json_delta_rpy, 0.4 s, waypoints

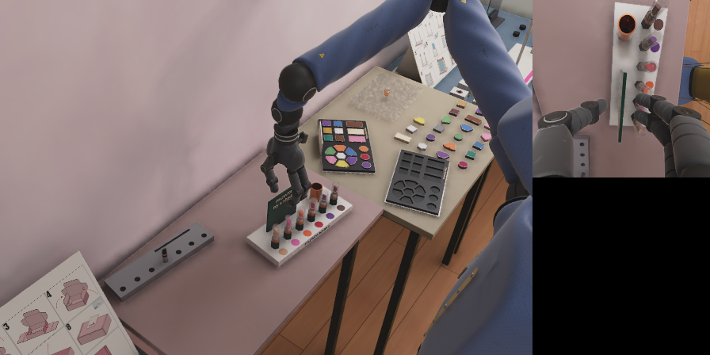R 670 -195 135, -5 1 -100, -98 18 5, 45, tips 0 -34 177, 15 33 178, -15 33 178. Camera 105 819 1211, 39 -64 -66, -83 -56 4

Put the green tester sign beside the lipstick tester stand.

{"arm": {"position": {"x": 0.0, "y": 0.0, "z": 8.0}, "rotation": {"roll": 0.1, "pitch": 0.4, "yaw": -0.5}, "grip": 0.33, "thumb": {"thumb_x": 0.0, "thumb_y": -2.3, "thumb_z": -0.1}, "index": {"index_x": 0.0, "index_y": 2.8, "index_z": -0.1}, "middle": {"middle_x": 0.0, "middle_y": 3.0, "middle_z": -0.1}}}
